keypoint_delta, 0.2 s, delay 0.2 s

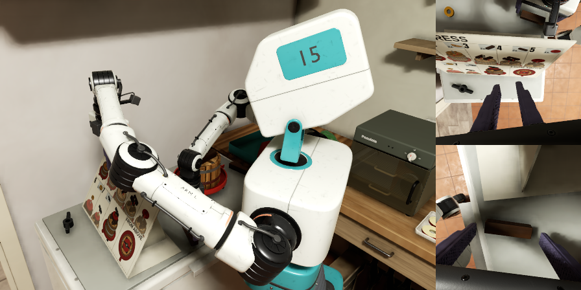R -68 793 889, 0 100 1, -40 -1 92, 122. L -284 536 836, 1 100 0, 76 -1 -65, 30. Base. Camera 861, 2 47 88, 100 -4 0

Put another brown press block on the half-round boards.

R500528501501500498499501497 L500500500501500500501500500 B500500500
